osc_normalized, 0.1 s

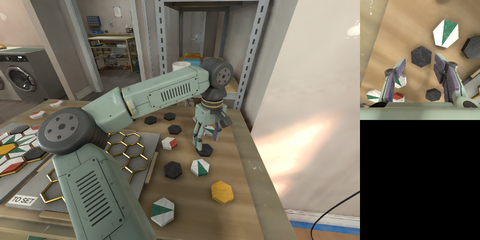R 649 -26 69, 1 -1 -100, -57 82 -1, 68. Base. Head 8 35. Camera 243 13 432, 81 12 -57, 15 -99 0

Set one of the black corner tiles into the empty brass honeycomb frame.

[0.000, 0.002, -0.002, 0.000, 0.000, 0.000, -0.13, 0.000, 0.000, 0.000, 0.000, 0.000]
